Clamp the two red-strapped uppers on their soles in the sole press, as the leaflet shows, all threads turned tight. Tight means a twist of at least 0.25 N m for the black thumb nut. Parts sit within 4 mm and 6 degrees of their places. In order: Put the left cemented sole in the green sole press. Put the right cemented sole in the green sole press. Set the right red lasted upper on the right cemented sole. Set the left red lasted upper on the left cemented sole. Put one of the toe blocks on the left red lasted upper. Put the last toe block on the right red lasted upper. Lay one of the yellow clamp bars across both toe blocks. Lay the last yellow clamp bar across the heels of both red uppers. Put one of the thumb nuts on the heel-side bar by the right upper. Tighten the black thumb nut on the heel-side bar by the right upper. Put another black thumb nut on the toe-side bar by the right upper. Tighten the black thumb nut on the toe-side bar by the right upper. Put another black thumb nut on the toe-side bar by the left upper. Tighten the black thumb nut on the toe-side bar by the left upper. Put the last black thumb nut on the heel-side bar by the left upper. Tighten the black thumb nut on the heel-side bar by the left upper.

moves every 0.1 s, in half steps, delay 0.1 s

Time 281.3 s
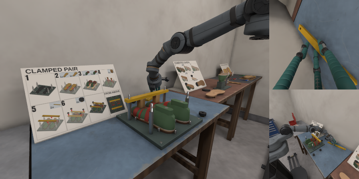C515 R544571491521574564566538435037e553486400

hold
hold
R499500502
R499486502
R498464499
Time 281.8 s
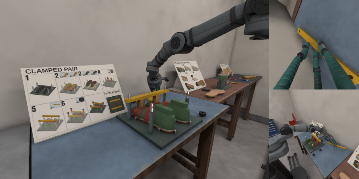C515 R544571491521574564566537435034e553485400

R499434494
R499412483500502500500
R500400469500504500500
R500400453499508497500
R500408434499510497500
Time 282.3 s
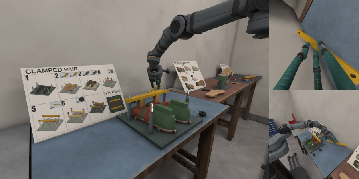C515 R543551486520574564566538435033e550462393

R499418422499510497500e485420432
R499430410499512497500e485434425
R498440403498514496500
R499450398498514496500
R501458395498514496500
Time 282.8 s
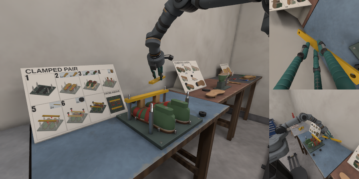C515 R543532463527574561560537429033e547442374

R499466391499514497500
R498472389498516496500
R499478387497516498500
R499482387497514498500
R499486387498514496500
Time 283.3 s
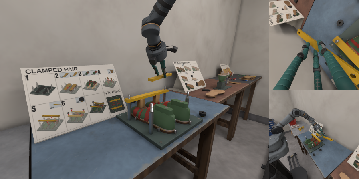C515 R542524434535575556551535421033e545431354

R499490387498516496500
R499496387498516496500
R497500386498514499500e490494433
R498506384498514499500
R500508385498514496500
